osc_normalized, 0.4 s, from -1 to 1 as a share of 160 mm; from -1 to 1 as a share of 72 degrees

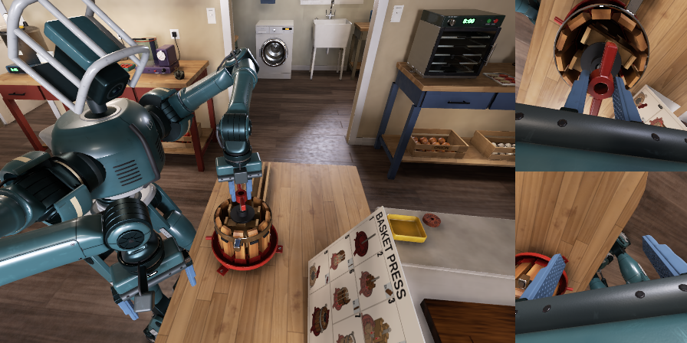R 385 -272 1003, 1 1 -100, -57 -82 -1, 106. L 413 30 1018, 0 0 -100, 84 54 0, 31. Base. Camera 665 -440 1504, -31 73 -61, 93 38 -2

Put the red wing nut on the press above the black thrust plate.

[0.000, 0.000, 0.000, 0.000, 0.000, 0.000, -0.92, -0.003, 0.006, -0.049, 0.000, -0.007, -0.007, 0.67, 0.000, 0.000, 0.000]
